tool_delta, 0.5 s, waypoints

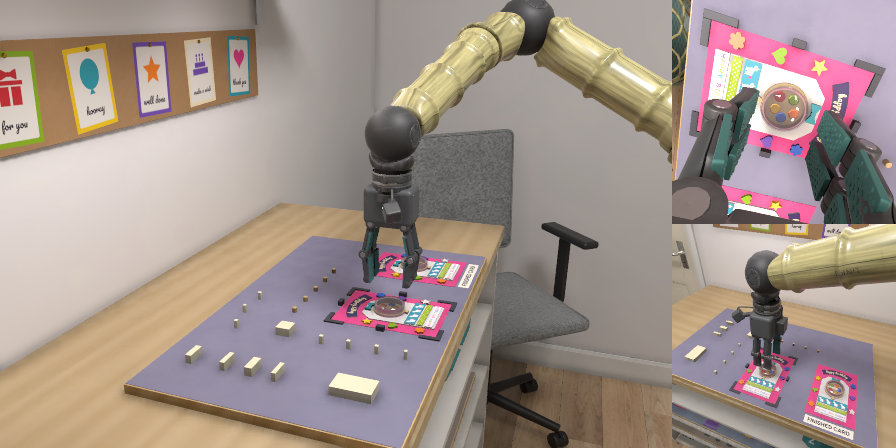R 87 406 971, 0 100 0, -93 0 36, 54. Camera 498, 0 31 95, 100 1 0

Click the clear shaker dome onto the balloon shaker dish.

R500501421501500500557
